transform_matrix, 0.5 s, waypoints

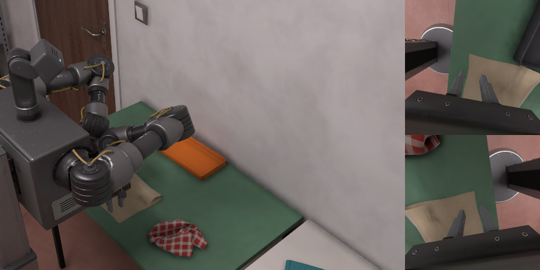R 281 -39 834, 0 0 -100, -100 3 0, 34. L 284 107 834, 0 0 -100, 100 -4 0, 34. Base. Camera -438 -1146 2182, 57 55 -61, 72 -69 5
right matrix: -0.035 -0.999 0.000 0.281 -0.999 0.035 -0.002 -0.039 0.002 0.000 -1.000 0.834; gripper: 0.034
left matrix: 0.036 0.999 0.003 0.284 0.999 -0.036 0.000 0.107 0.000 0.003 -1.000 0.834; gripper: 0.034
base: 0.000 0.000 0.000

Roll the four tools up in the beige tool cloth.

right matrix: -0.024 -1.000 -0.003 0.286 -1.000 0.024 -0.002 -0.044 0.002 0.003 -1.000 0.792; gripper: 0.025
left matrix: 0.028 1.000 0.000 0.286 1.000 -0.028 0.003 0.101 0.003 -0.001 -1.000 0.792; gripper: 0.025
